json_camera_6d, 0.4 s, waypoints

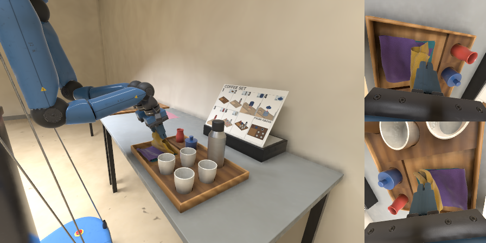R -91 66 807, 27 85 45, -79 47 -39, 2. L -146 39 889, 28 84 46, 79 -47 38, 2. Base. Camera 1233, 2 -95 -30
{"right": {"position": [-0.091, 0.066, 0.807], "rotation": [0.543, 0.253, -0.801, -0.794, 0.465, -0.392], "gripper": 0.002}, "left": {"position": [-0.146, 0.039, 0.889], "rotation": [-0.537, -0.256, 0.804, 0.795, -0.473, 0.381], "gripper": 0.002}, "base": [0.000, 0.000, 0.000]}

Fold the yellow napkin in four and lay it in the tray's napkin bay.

{"right": {"position": [-0.120, 0.090, 0.794], "rotation": [0.542, 0.253, -0.801, -0.774, 0.522, -0.358], "gripper": 0.001}, "left": {"position": [-0.174, 0.063, 0.877], "rotation": [-0.538, -0.258, 0.803, 0.773, -0.531, 0.347], "gripper": 0.000}, "base": [0.000, 0.000, 0.000]}
